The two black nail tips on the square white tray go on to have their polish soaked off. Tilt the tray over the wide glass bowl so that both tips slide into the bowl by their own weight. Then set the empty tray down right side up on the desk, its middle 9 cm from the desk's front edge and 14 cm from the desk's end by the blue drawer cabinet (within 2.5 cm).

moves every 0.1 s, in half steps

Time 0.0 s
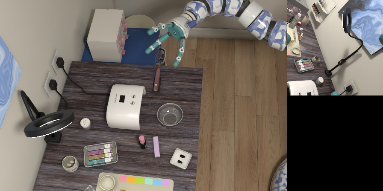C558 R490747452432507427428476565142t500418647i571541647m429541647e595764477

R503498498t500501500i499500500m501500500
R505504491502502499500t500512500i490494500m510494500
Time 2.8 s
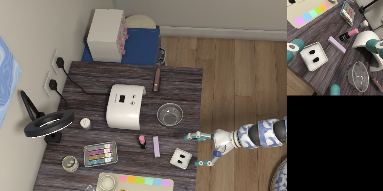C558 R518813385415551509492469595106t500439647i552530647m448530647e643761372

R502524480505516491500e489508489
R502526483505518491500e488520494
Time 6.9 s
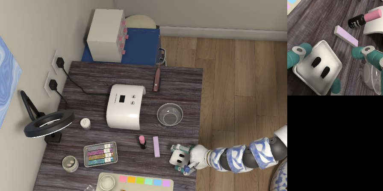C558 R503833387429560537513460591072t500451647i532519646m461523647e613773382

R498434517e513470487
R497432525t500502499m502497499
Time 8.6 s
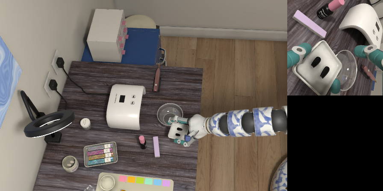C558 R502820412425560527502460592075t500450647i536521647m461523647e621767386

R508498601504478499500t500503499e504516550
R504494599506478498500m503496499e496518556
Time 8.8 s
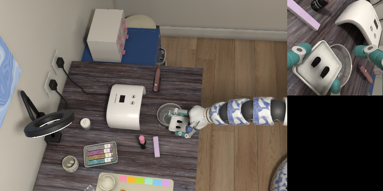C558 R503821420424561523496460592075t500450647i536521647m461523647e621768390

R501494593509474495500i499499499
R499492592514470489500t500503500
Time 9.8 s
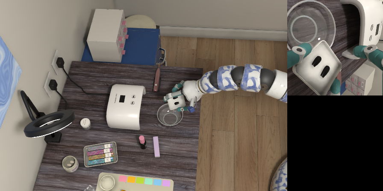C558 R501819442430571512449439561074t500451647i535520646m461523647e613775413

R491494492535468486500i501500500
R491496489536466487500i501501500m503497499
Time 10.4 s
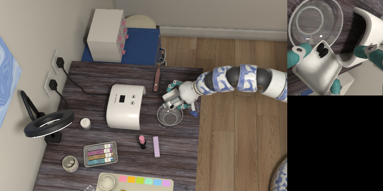C558 R498818440434574514430433524075t500450647i535521646m461523647e609776417

R496500485536466494500t500505500i498499500m504495500
R499500483535466496500
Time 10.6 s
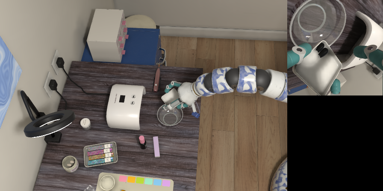C558 R498818439434574515427433510074t500451647i535520646m461523647e609777418

R499502483536466497500
R501502482536466497500t500503499i501500500
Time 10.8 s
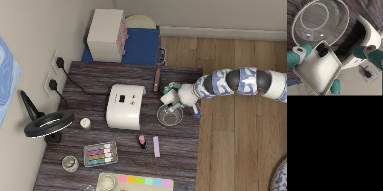C558 R497818438434573516426433496073t500451647i534520646m461523647e610778418

R501502482537468499500m503496499
R501502479538468500500t500502499i502501500
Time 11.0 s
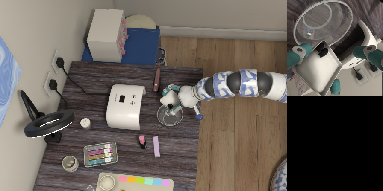C558 R497819437433572517426435482074t500451647i534520646m461523647e611779419

R504504479538468503500t500502500m502497499
R504504479539470505500m502497500
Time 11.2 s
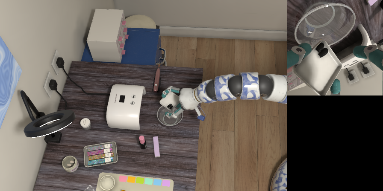C558 R497819435431570519429438468075t500450646i535520646m461523647e612781419

R507504479541472506500t500503500
R506504478542472508500t500505500i498499500m504496500
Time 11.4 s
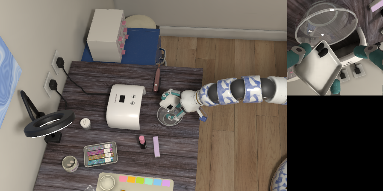C558 R498820434428566521433441455075t500450647i536521646m461523647e614783420

R508504478543474510500t500506500m505495499
R507504477541476511500t500505500
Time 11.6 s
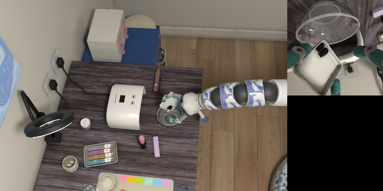C558 R498820432425562523438446444074t500451647i535520646m461524647e617785420

R508504478543478512500t500503500m503495499
R510504480544480514500i501500500
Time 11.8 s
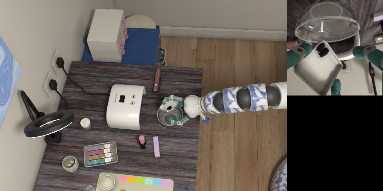C558 R498820430422557525443451433073t500451647i534520646m461524647e619787420

R510502480545482515500t500502500m502496500
R511502481545486515500i502501501
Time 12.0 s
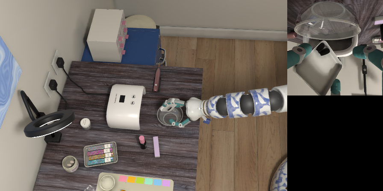C558 R499820429418550527449458425074t500451647i534520646m461523647e622790420

R512500483544488517500m502497500
R510496484542490518500
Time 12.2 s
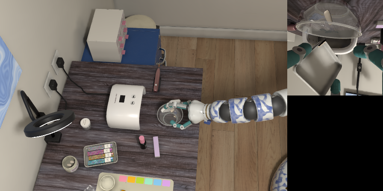C558 R500820428415543531453466418075t500451647i536520647m461524647e625792420

R510492487536492517500i501501500
R509494488530496515500
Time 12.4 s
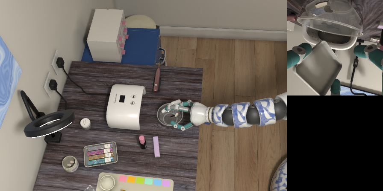C558 R500820427412535533457474414075t500451647i536521647m461524647e627794420

R507496492520498512500
R503494495i499500500
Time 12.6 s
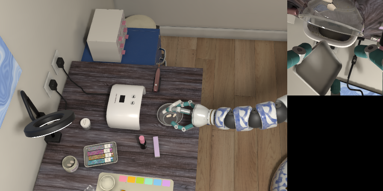C558 R501820426411530534459478412076t500451647i537521647m461524647e628795420

Rt500503499i498499499m503496499
Rm503495499
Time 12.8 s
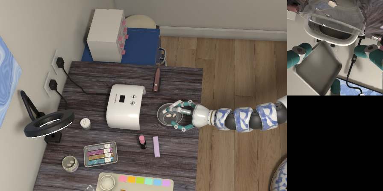C558 R501819426410528535459479411075t500451647i536521647m461524647e628795420

hold
Rt500503500m503496500
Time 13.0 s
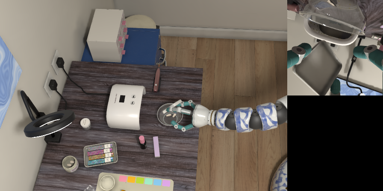C558 R501819426410528535459479411074t500450646i535520646m461523646e628795420

Ri501500500
Rm502497500
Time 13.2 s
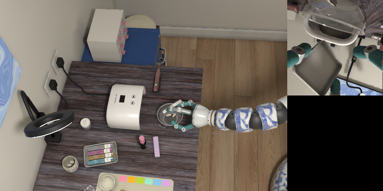C558 R501819426410528535459479411074t500450646i535520646m461523647e628795420

hold
hold
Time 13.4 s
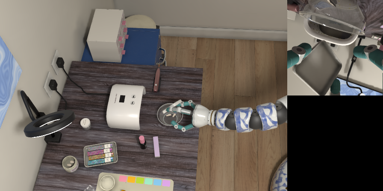C558 R501819426410528535459479411075t500450647i535520646m461523647e628795420

hold
R503496500496502501500m503496500
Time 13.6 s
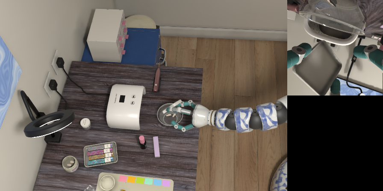C558 R501819426410528535459479411075t500450647i535520646m461523647e628795420

R502494503487506503500
R503492508477510506500i499500500
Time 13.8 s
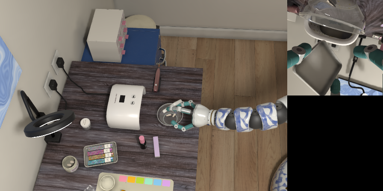C558 R501819427411529535458475413075t500450647i535520646m461523647e628795420

R503490513468516507500m503496499
R504490518461518508500
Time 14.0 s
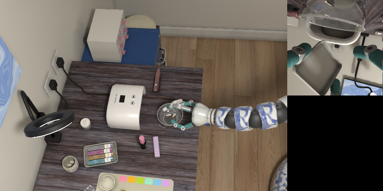C558 R501818428412530536455466418074t500450647i535520646m461523647e628795419

R504490522458520508500
R506490523455520507500
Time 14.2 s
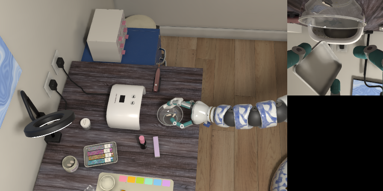C558 R501817430413533537451455425074t500450647i535520646m461523647e628794418

R505490526455522507500i501500501
R507492528455522507500m502497500e500488484
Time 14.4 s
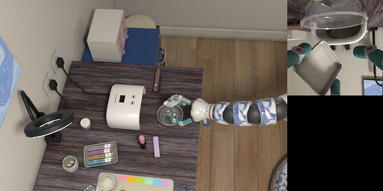C558 R502817432415536538448445435074t500450647i535520646m461523647e627793418

R507492528455522510500i501500500
R506492531455520510500
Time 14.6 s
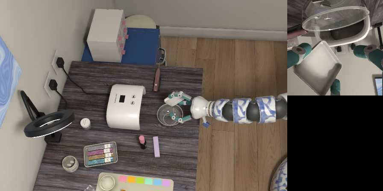C558 R502817434416538538446435446075t500451647i536520647m461523647e627792416

R507492532455520510500
R507492535456520509500
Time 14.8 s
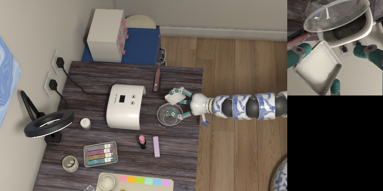C558 R503816437417541538445428458075t500451647i536520646m461523647e628791416

R506496533456522509500m503496500
R507498535456522509500i499500500
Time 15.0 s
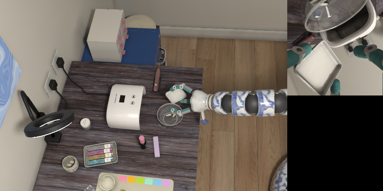C558 R503816440418544538445422471075t500451647i536520646m461523647e627790416

R507498535455522507500
R508498537455520507500
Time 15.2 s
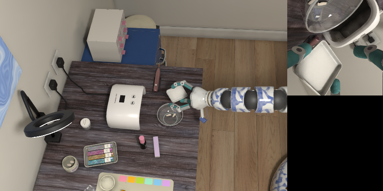C558 R504816443420547537445418485075t500451647i535520646m461523647e627789416

R507498538456520509500m503496499
R507500538455520510500
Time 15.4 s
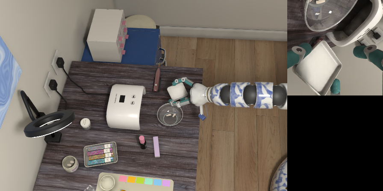C558 R504817446420549535447415499074t500451647i535520646m461523647e627788416

R507502538455522510500i501500500m503497499
R508504537455522510500
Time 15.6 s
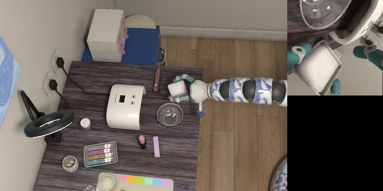C558 R505817450421552533450414514074t500451647i535520646m461523647e626788417

R507506535455522507500
R507508535455520507500
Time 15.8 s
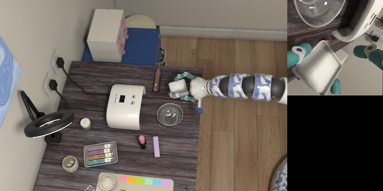C558 R505817453422554531453416528075t500451647i536520646m461523647e626787417

R509510534455520507500
R509512531456520509500m503496500
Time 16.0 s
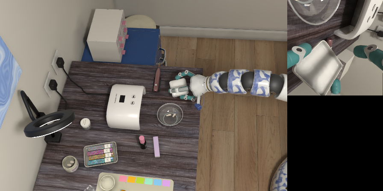C558 R506819456422556529457419541075t500451647i536520646m461523647e625786418

R509514531456520509500i499500500
R506516531456520509500
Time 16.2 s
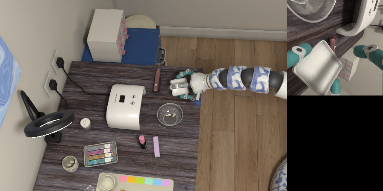C558 R506820458422557526462424553075t500451647i535520646m461523647e625785419

R508516529453520509500
R507516528453522509500
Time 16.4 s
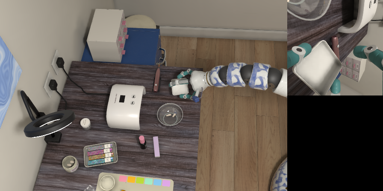C558 R507822461422558523468431565074t500451647i535520646m461523647e624785421

R507518525453522509500
R504520522456520509500i501500500m502497500
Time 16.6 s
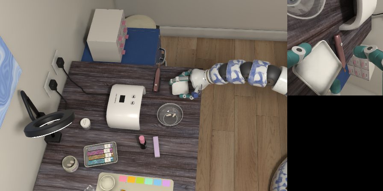C558 R507823463422559520474440576074t500451647i535520646m461523647e623784422

R504522522456520509500
R506534523461518508500t500502500i501501500
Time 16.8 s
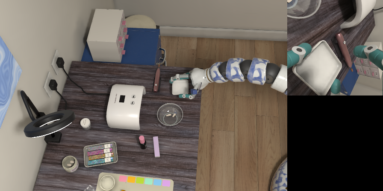C558 R508826465422560517480449584075t500451647i535520646m461524647e623784423

R506544523467516506500
R504550518478510504500t500503500
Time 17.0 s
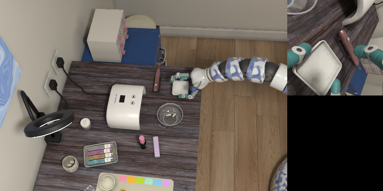C558 R508830467421560515485457589075t500450647i536521646m461523647e623785425

R502548509i499499500m503496499
R501538502t500505500i498499500m504495499
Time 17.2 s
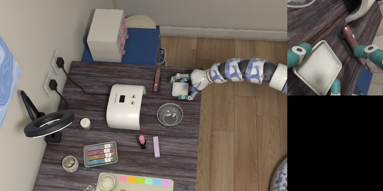C558 R508834468421560514486460590075t500451647i535521646m461523647e623787427

R502524499t500503500i499499500m503496499
R503510498t500501500m501499500
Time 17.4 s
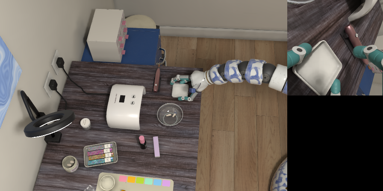C558 R508836468421559514486460591074t500451647i535520646m461523647e623788428

R503500498t500499500i502501500m499501500
Rt500496500i504503500m497502500
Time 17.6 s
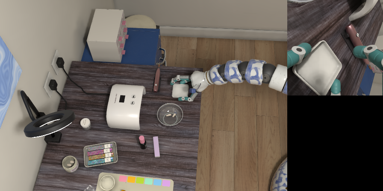C558 R508836468421560514486460591076t500450647i535520646m460524647e623788428

Rt500494500i506504500m495502500
Rt500493500i511506500m492503500
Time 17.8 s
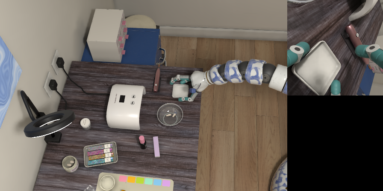C558 R508836468421560514486460591083t500446647i539523646m458525647e623788428

Rt500498500m494502500
hold
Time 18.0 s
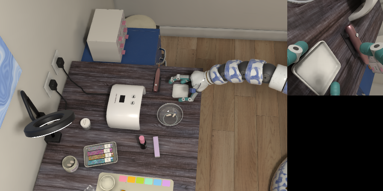C558 R508836468421560514486460591091t500445647i545526646m454527647e623788428

Rt500501500
hold
R502494499
